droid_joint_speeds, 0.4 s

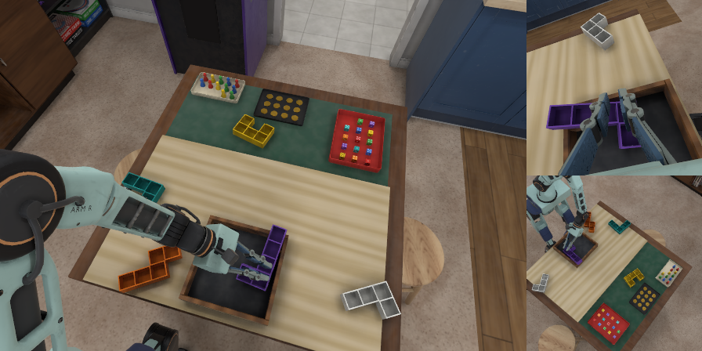R joints -16 36 -9 132 -75 41 -16, 401 -147 130, 10 -69 -72, -99 -11 -4, 18. Torso joints 377. Base. Camera 246 -202 896, 47 17 -87, 36 -93 1

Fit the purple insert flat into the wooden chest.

[-0.09, -0.04, -0.03, -0.02, -0.14, -0.11, 0.58, 0.84, 0.000, 0.000, 0.000, 0.000]
